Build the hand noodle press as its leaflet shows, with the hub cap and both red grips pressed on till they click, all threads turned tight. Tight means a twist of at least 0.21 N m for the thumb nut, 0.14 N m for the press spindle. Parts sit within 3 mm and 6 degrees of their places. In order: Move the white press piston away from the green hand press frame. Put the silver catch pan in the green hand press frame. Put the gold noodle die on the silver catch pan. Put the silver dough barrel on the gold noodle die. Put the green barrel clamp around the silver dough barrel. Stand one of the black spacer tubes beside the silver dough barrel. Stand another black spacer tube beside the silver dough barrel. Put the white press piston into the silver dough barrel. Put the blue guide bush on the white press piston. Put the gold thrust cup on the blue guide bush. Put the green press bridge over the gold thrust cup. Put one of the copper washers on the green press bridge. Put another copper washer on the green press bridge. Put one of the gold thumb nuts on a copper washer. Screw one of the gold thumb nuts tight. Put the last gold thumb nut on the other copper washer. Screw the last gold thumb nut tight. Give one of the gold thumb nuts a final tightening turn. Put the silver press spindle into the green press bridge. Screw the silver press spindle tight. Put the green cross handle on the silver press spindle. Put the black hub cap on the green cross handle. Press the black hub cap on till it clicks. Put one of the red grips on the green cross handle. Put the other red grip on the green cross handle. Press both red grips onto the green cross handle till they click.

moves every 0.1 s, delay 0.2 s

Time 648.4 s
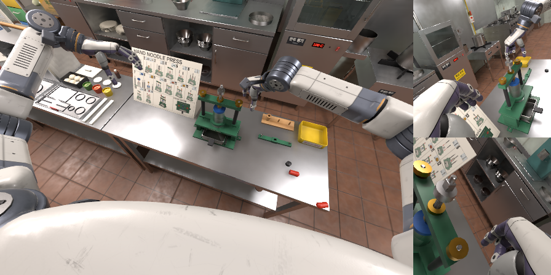C558 R548624367500600500481500598047t515504625i515588626m506543573r490540565l479539559e615572286 L428594374539590479415526454090t515506624i520401625m504401625r488401621l472401605e382577297 E509558

R536532493500512500500t500514501i500484500m500500498r500500498l500500498
R536532493500512500500t500504500i500496500m500499500r499500500l501500500
R536532493500512500500t500502500m500500501
R536531493500512500500t500500499i500502500m500500501r500500501l500500501e509509484
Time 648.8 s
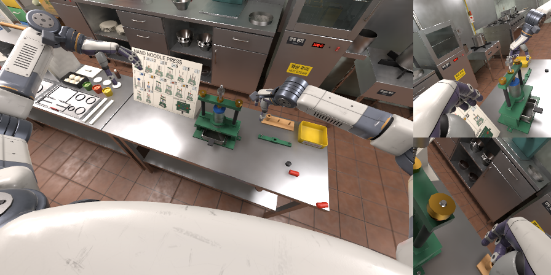C558 R561636364500600500497500600038t515509625i515581626m506544573r490540565l479539559e620577279 L428594374539590479415526454090t515506624i520401625m504401625r488401621l472401605e382577297 E509558

R536531493500512499500e508508485
R536532493500512499500t500503500i500495500e506508487
R536533492500513500500t500505500
R536532492500513500500t500508499i500493499m500500499r500500499l501500499
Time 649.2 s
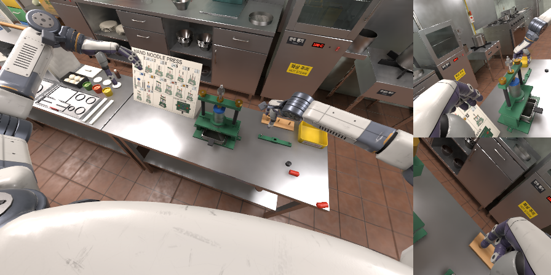C558 R575648362500600500513500599038t515510624i515582626m506544574r490540566l478539560e623580273 L428593374539590479415526454090t515506624i520401625m504401625r488401621l472401605e382577298 E509558

R534531493500512500500t500503500i500497500m501500500r500500499l501500500
R531530494500510500500t500503500i500496500m501500500
R520526496500506500500t500512499i501487498m500500498r500500498l500500498
R509520498500503500500t500501500i500501500m499500500r500500501l500500501
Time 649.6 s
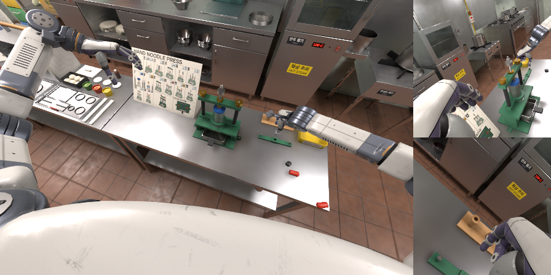C558 R588660359500600500529500596029t515516624i515576625m507543574r490540566l479539559e624585268 L428593374539590479415526454090t515506624i520401625m504401625r488401621l472401605e382577298 E509558

R502511500r500500501l500500501
Rl500500501
hold
hold
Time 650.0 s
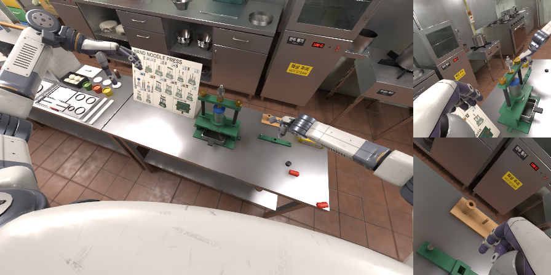C558 R592667358499600500533500595026t515518624i515576625m506543574r490540566l479539560e623587267 L428594374539590479415526454090t515506624i520401625m504401625r488401621l472401605e382577297 E509558

R500505500
R500511500
R500521500
R499527500500500499500e492510504
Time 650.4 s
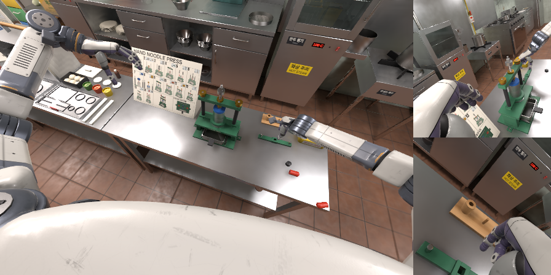C558 R592668358500600500533500595028t515517624i515577625m506543574r490540566l479539560e622588268 L428594374539590479415526454090t515506624i520401625m504401625r488401621l472401605e382577298 E509558

R499530500
R500527500
R500522500
R501516499
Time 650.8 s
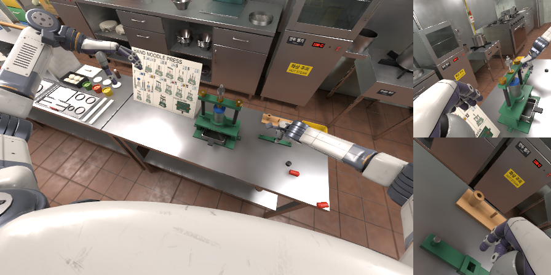C558 R592678358501600500533500595028t515517624i515577625m506543574r490540566l479539560e619592269 L428593374539590479415526454090t515506624i520401625m504401625r488401621l472401605e382576297 E509558

R500508500
hold
hold
hold
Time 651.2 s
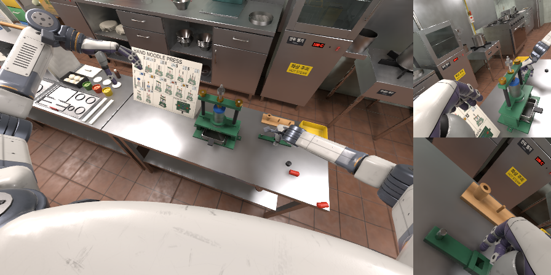C558 R592682358501600500533500595028t515517624i515577625m506543574r490540566l479539560e617594270 L428593374539590479415526454090t515506624i520401625m504401625r488401621l472401605e382576298 E509558

Rt500506500i500495500
hold
Ri500495500
Rt500504500i500495500
Rt500504500i500495500
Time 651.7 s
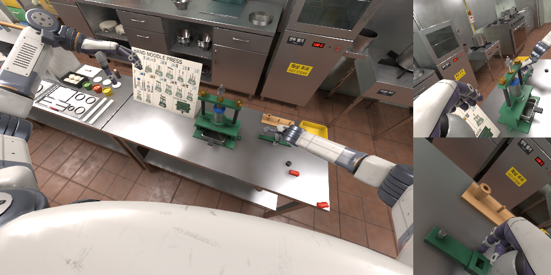C558 R592682358501600500533500595021t515522624i515572625m506543574r490540566l479539560e617594270 L428593374539590479415526454090t515506624i520401625m504401625r488401621l472401605e382576298 E509558

Ri500495500
Rt500504500i500495500
Rt500499500i500495500
Ri500495500
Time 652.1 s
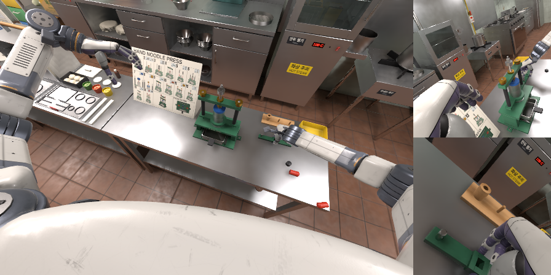C558 R592682358501600500533500595015t515525624i516567626m506543574r490540566l479539560e617594270 L428593374539590479415526454090t515506624i520401625m504401625r488401621l472401605e382576298 E509558

R500501500t500505499i500495499
Rt501515497i501489497m500500498r500500498l500500498
Rt502522494i503483494m500500497r500500497l501500497
Rt502522493i503482493r500500497
R500500500t502522493i503480493m500500497r500500497l501501497
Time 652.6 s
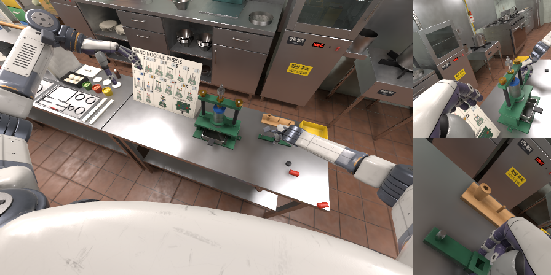C558 R592682358501600500533500595013t515526624i515564626m506543573r490540565l478539559e617594270 L428593374539590479415526454090t515506624i520401625m504401625r488401621l472401605e382576298 E509558

R500499500m500500497r500500497
R500494500m500500497r500500497l500500498
R500486501t502521494m500500497r500500497l500500498
R497471501
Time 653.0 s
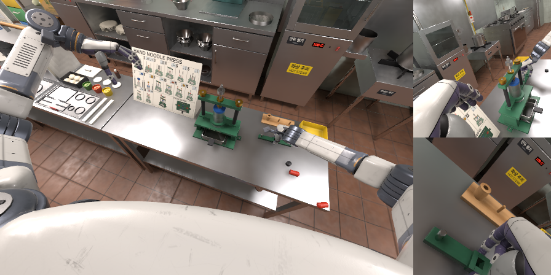C558 R592682358501600500533500595012t515528624i516565626m506544569r490540561l479540555e617594269 L428593374539590479415526454090t515506624i520401625m504401625r488401621l472401605e382576297 E509558

R494458501m500500497r500501497l500501498e512481499
R490447502e513477500
R489442502m500500497l500501498e513474501
R488441502e511475502
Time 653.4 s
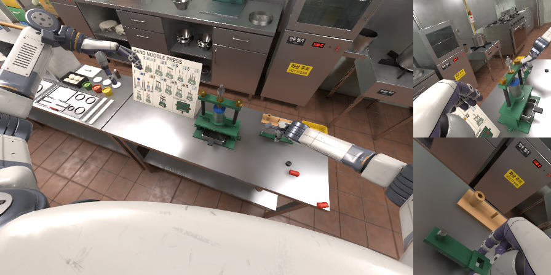C558 R591674358501600500533500595012t515528624i516565626m506544566r490540559l479540553e620590269 L428593374539590479415526454090t515506624i520401625m504401625r488401621l472401605e382576297 E509558

R488440503m500501498r499501499l500501499e509476503
R488440503e507477504
R487440503500499501500e506478504
R488441502r500502499e504478506
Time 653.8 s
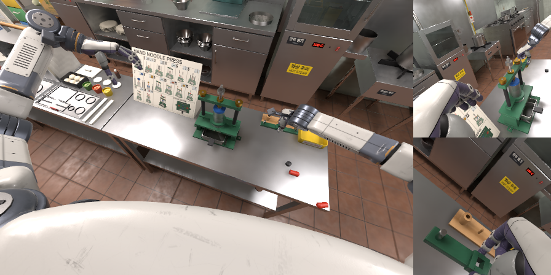C558 R586649359501600500533500595012t515528624i516565626m506544563r490541557l478541551e625579269 L428594374539590479415526454090t515506624i520401625m504401625r488401621l472401605e382577297 E509558

R488441502e503477507
R488440502
R487440503
R487440503
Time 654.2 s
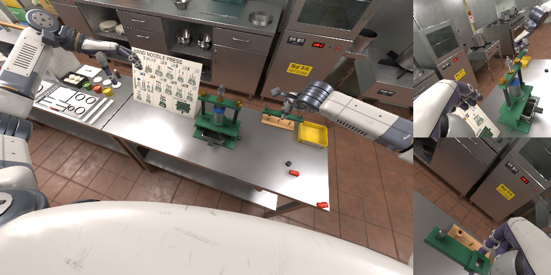C558 R582627360500600501532499595012t515528624i516565626m506545563r490543556l478542551e627571272 L428593374539590479415526454090t515506624i520401625m504401625r488401621l472401605e382576298 E509558

R485441503
R481443504
R475446505500499500500e487476522
R465454507
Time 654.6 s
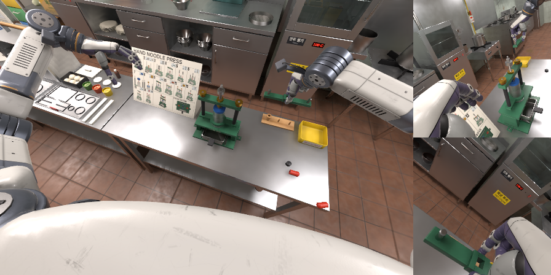C558 R577604361500600500532500595012t515528624i516565626m506545563r490543556l478542551e625563277 L428593374539590479415526454090t515506624i520401625m504401625r488401621l472401605e382576297 E509558

R457462509500499500500
R453476509500499500500
R456486509500499500500
R459496508
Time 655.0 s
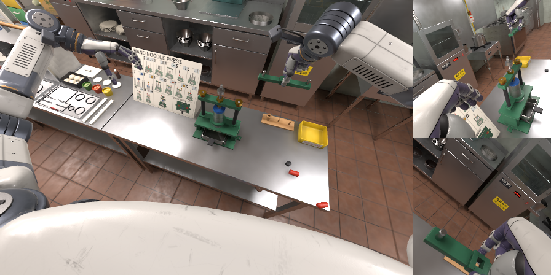C558 R563588364500600500531500595012t515528624i516565626m506545563r490543556l478542551e616557288 L428593374539590479415526454090t515506624i520401625m504401625r488401621l472401605e382576298 E509558

R459499508500499500500
R453502509e466498525
R446504510500499500500e461496526
R441508511500499500500
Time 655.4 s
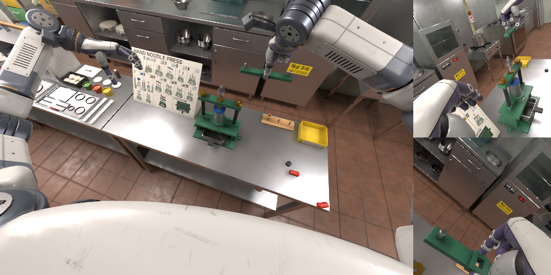C558 R547586367500600500530500596012t515528624i516565626m506545563r490543556l478542551e605556297 L428593374539590479415526454090t515506624i520401625m504401625r488401621l472401605e382576298 E509558

R441513511500498500500
R447516510
R456519508
R472519505
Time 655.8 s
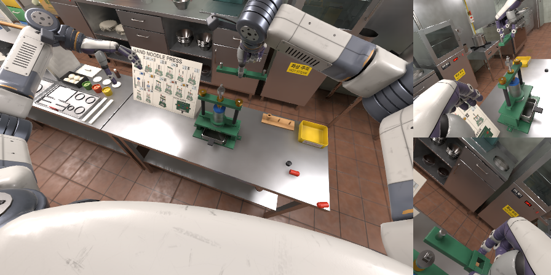C558 R526589371500600500528500596012t515528624i516565626m506545563r490543556l478542551e588556306 L428593374539590479415526454090t515506624i520401625m504401625r488401621l472401605e383576297 E509558

R487516502
R497510501
R500504500
hold
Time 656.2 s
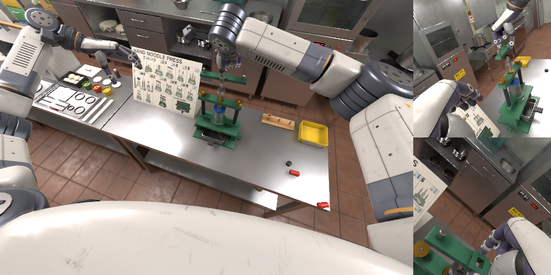C558 R516596373500600500528500596012t515528624i516565626m506545563r490543556l478542551e582560308 L428593374539590479415526454090t515506624i520401625m504401625r488401621l472401605e383576298 E509558

hold
hold
R500501500
R500503500500502500500e499499500
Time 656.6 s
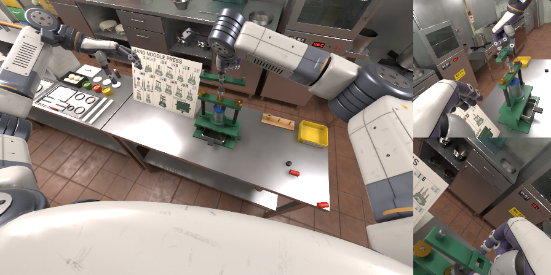C558 R516596373500600500527500596012t515528624i516565626m506545563r490543556l478542551e581560308 L428593374539590479415526454090t515506624i520401625m504401625r488401621l472401605e382576298 E509558

R500505500500504499500e496499501
R499506500501504499500e496499501
R499506500500503499500
R499506500500502500500
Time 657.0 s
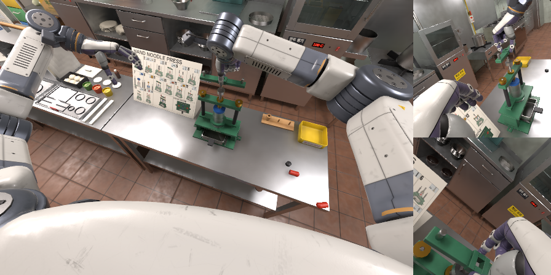C558 R516599373501600500531499595012t515528624i516565626m506545563r490543556l478542551e580560309 L428594374539590479415526454090t515506624i520401625m504401625r488401621l472401605e382577297 E509558

R500506501500502500500
R500506500
R500506500
R499506499
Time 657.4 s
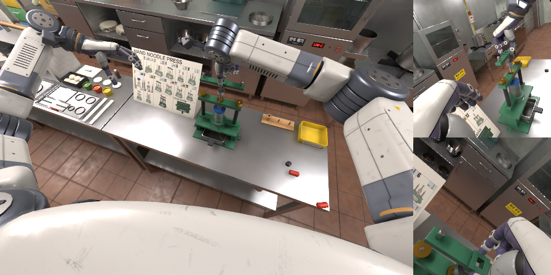C558 R516601374501600501533499594012t515528624i516565626m506545563r490543556l478542551e580561309 L428594374539590479415526454090t515506624i520401625m504401625r488401621l472401605e382577297 E509558

R500506500
R500506500
R500506500
R500506500
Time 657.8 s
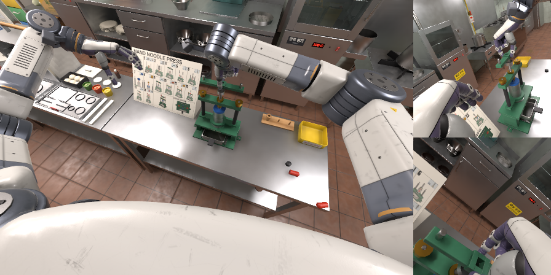C558 R515604374501600501533499594012t515528624i516565626m506545563r490543556l478542551e580563309 L428594374539590479415526454090t515506624i520401625m504401625r488401621l472401605e382577297 E509558

R500506500
R500506500
R500506500
R500505500
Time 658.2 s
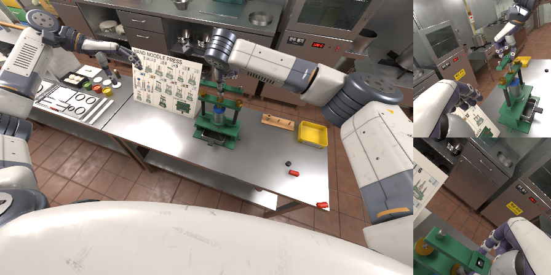C558 R515606374501600501533499594012t515528624i516565626m506545563r490543556l478542551e580564308 L428594374539590479415526454090t515506624i520401625m504401625r488401621l472401605e382577297 E509558

R500504500
R500502499
R500501499
hold
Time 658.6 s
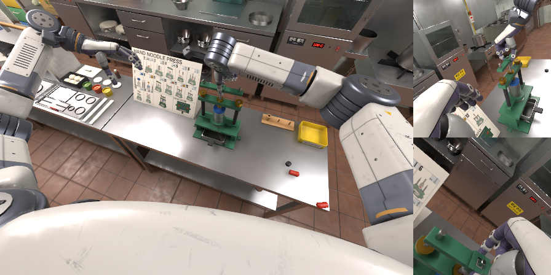C558 R515608374501600501533499594012t515528624i516565626m506545563r490543556l478542551e580565308 L428594374539590479415526454090t515506624i520401625m504401625r488401621l472401605e382577297 E509558

hold
R500501500t502513497i501486496
Rt500503499i500497499
Rt500499500i500502500
Rt500497500i501504500
Rt500494500i500506500m500500501r500499501l500500501
Rt500492500i500507500m500499505r500498504l501498503
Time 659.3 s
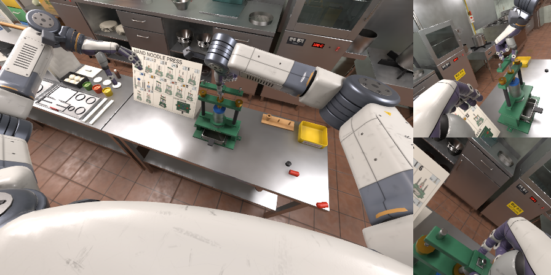C558 R515608374501600501533499594015t515526624i516567626m506545563r490543556l478542551e580565308 L428594374539590479415526454090t515506624i520401625m504401625r488401621l472401605e382577298 E509558

Rt500496500i499504500m500498507l501498505
Rm500499507r500499506l500499503
R500498500m500500506r500499505l500500502
R500492500m500501504r500499504l500500502
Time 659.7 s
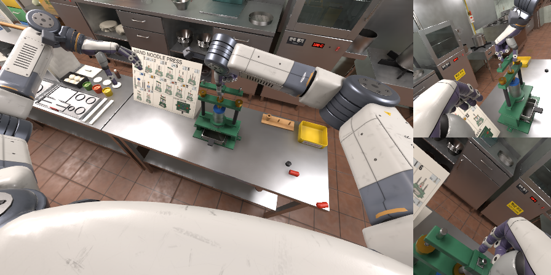C558 R515608373501600501533499594024t515520624i515573626m506543568r490541560l479540555e580565308 L428594374539590479415526454090t515506624i520401625m504401625r488401621l472401605e382577297 E509558

R501483500500501500500m500500502r500500502
R504471498m500500502r500500502l500500502
R512464493500502500500e511481499
R528467484500505500500l500500502e525481494
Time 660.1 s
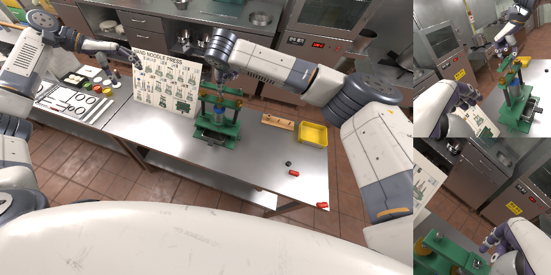C558 R516603373501600501534499594023t515520624i515574626m506543573r490540565l478540557e580563308 L428594374539590479415526454090t515506624i520401625m504401625r488401621l472401605e382577297 E509558

R541476476500508500500l501500501
R550484472499509500500
R552487472499509500500l501499501
R552491471499509500500
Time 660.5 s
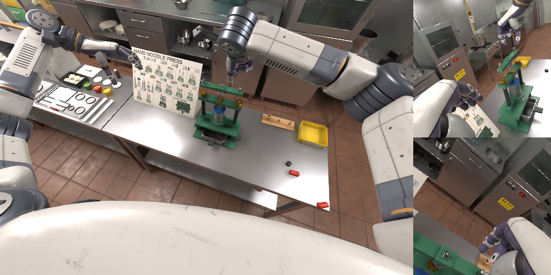C558 R529592366501600501542499591023t515520624i515574626m506543574r490540566l479540559e592558305 L428593374539589479415526454090t515506624i520401625m504401625r488401621l472401605e382576298 E509558

R552494470500510500500t500499500i500501500e544499473
R552497470499510500500e544490470
R552499471499510500500e542485468
R553501471499509500500
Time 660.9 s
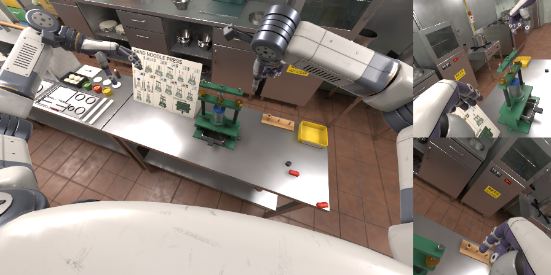C558 R546590356500600501551499586024t515520624i515574626m506543574r490540566l479539560e604558298 L428594374539589479415526454090t515506624i520401625m504401625r488401621l472401605e382577297 E509558

R552504470499509500500
R551509471499509500500
R548518472499509500500
R544528475500508500500e526510460
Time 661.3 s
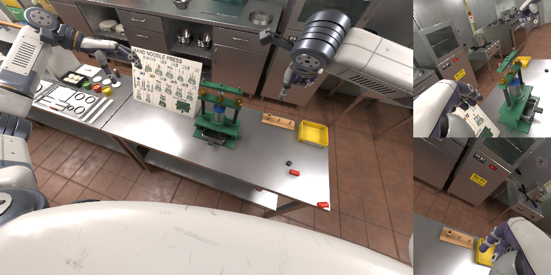C558 R568590343500600500562500578024t515519624i515575626m506543574r490540566l479539560e623555281 L428592374539590479415526454090t515506624i520401625m504401625r488401621l472401605e382576298 E509558

R538537478500507500500e522511462
R531546482500506499500e516514468
R526553485499505499500e512517473
R520555489500504500500e508518478
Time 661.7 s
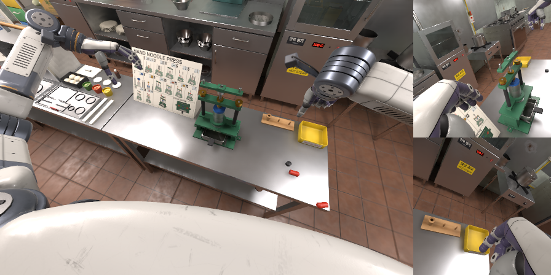C558 R583604335500600500570500572025t515519624i515575626m506543574r490540566l479539560e632560266 L428593374539590479415526454090t515506624i520401625m504401625r488401621l472401605e382577298 E509558

R518556490500503500500e506517481
R517557490500503500500e504516484
R517556490500503500500
R516557491500503500500
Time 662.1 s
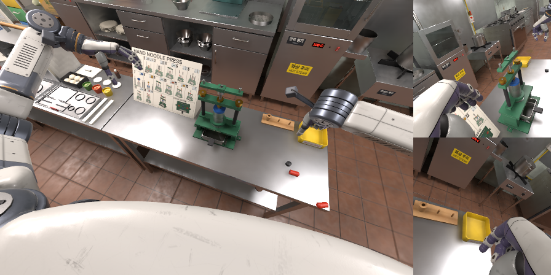C558 R590625330500600500573500568025t515519624i515575626m506543574r490540566l479539560e634567258 L428593374539590479415526454090t515506624i520401625m504401625r488401621l472401605e382576297 E509558

R516556491500503500500
R517556490500503500500
R517555490500503500500e498515494
R515552491501503500500e497514497
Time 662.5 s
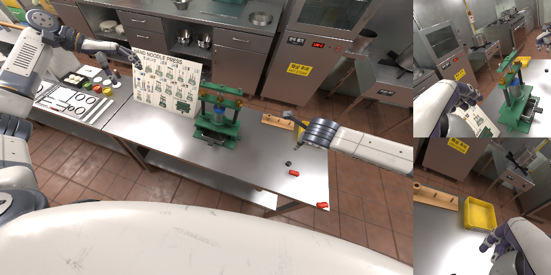C558 R596646327500600499576500565025t515519624i515575626m506543574r490540566l479539560e634573254 L428593374539590479415526454090t515506624i520401625m504401625r488401621l472401605e382576297 E509558

R511545494
R506533496
R503521498
R501509499
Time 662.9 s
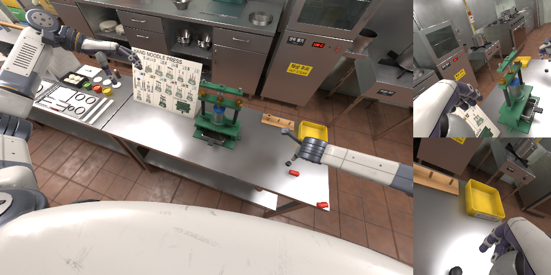C558 R601664324500600500577500563025t515519624i515575626m506543574r490540566l479539560e633578254 L428593374539590479415526454090t515506624i520401625m504401625r488401621l472401605e382576298 E509558

R500503500
hold
hold
R500505501
R500511501
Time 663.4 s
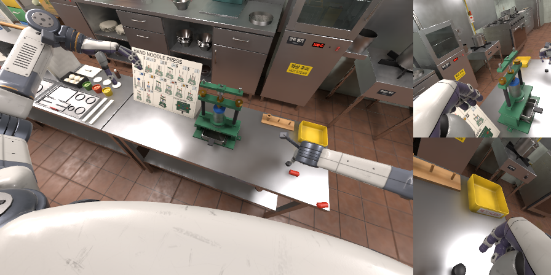C558 R601666324500600500577500563025t515519624i515575626m506543574r490540566l479539560e632580254 L428593374539590479415526454090t515506624i520401625m504401625r488401621l472401605e382576298 E509558

R500520500499500500500
R501526500
R501529500
R500528501e492511507
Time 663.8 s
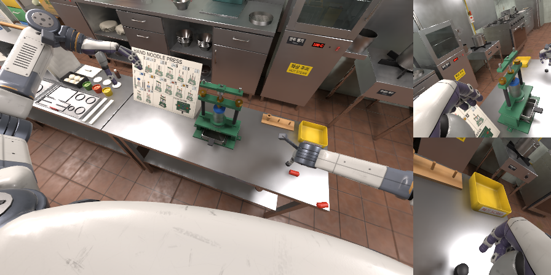C558 R601671324500600500577500563025t515519624i515575626m506543574r490540566l479539560e631583255 L428593374539590479415526454090t515506624i520401625m504401625r488401621l472401605e382576298 E509558

R500522500
R500516500
R500509500
hold
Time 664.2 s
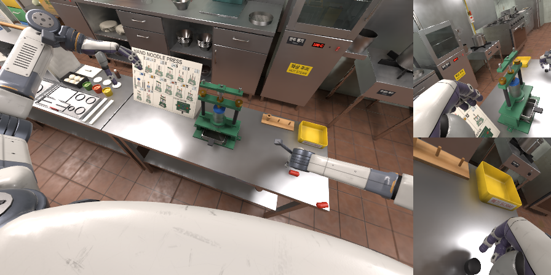C558 R602681324500600499577500563025t515519624i515575626m506543574r490540566l479539560e628587257 L428594374539590479415526454090t515506624i520401625m504401625r488401621l472401605e382577297 E509558

R500500500
hold
hold
Rt500505500i500494500
hold
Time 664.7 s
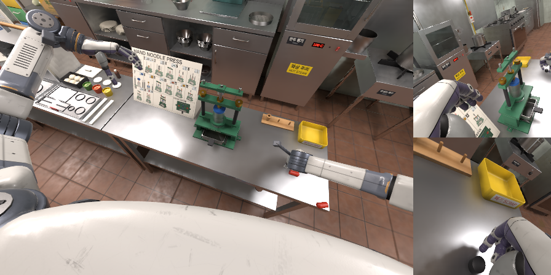C558 R602682324500600500577500563025t515519624i515575626m506543574r490540566l479539560e628587257 L428594374539590479415526454090t515506624i520401625m504401625r488401621l472401605e382577297 E509558

Rt500505500i500494500
Rt500504500i500494500
Rt500504500i500494500
Rt500504500i500493500
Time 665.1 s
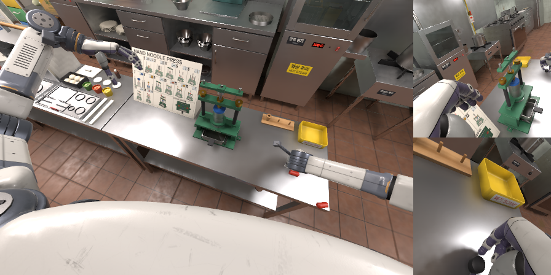C558 R602682324500600500577500563015t515525624i515568626m506543574r490540566l479539560e628587257 L428594374539590479415526454090t515506624i520401625m504401625r488401621l472401605e382577297 E509558

Rt500504500i501493500
Rt500501500i500497499
Rt500507498i501492497m500500499r500500499l500500499
Rt501514496i502486495m500500497r500500497l500500497
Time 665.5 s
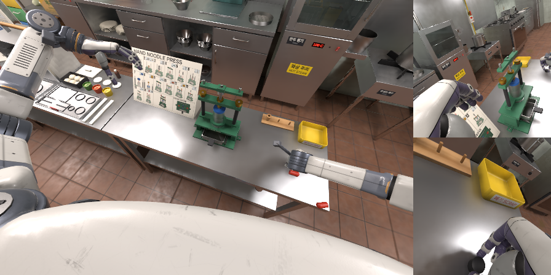C558 R602682324500600500577500563011t515527625i516563627m506543574r490540566l479539560e628587257 L428594374539590479415526454090t515506624i520401625m504401625r488401621l472401605e382577298 E509558

Rt502519494i503483494l501500497
Rt502518495m500500497r500500497
Rm500500497r500500497l501501497
Ri502483494m500500497
